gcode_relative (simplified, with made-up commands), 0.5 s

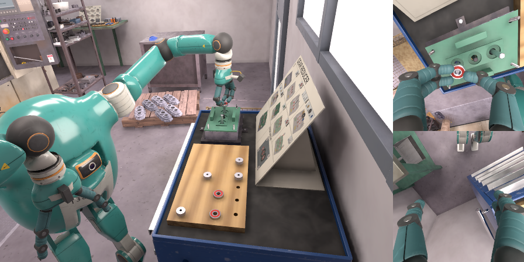R 367 -149 1073, 0 0 -100, 0 100 0, 126, tips 0 -75 146, 12 74 147, -12 74 147. L 327 534 1061, 0 0 -100, 3 -100 0, 15, tips 0 17 130, 12 -15 131, -12 -16 131. Base. Camera 842 -281 1534, -54 66 -52, 80 59 -8

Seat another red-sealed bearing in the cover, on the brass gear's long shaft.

T2 G91 G1 X0.0 Y0.0 Z-0.5 A0.0 B0.0 C0.0 S4.0
T2 M100 (thumb) 0.0 -3.2 -0.8
T2 M100 (index) 0.0 3.3 -0.5
T2 M100 (middle) 0.0 3.4 -0.5
